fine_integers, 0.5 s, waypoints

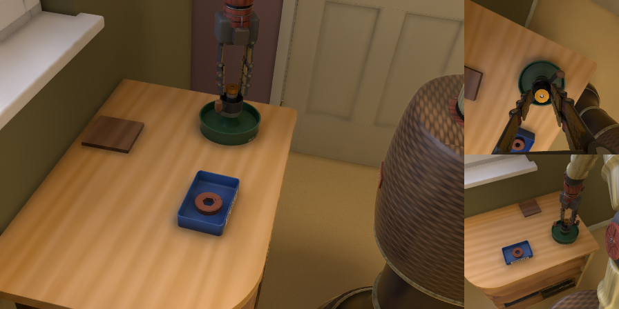R 570 -177 846, 0 1 -100, -88 -48 0, 43. Base. Camera 349 854 1479, 15 -76 -63, -97 -25 7
56987,-17669,84559,-27035,15952,90,4263,0,0,0

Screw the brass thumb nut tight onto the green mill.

56621,-17561,87726,-26774,16242,-386,8263,-8,-2,-4
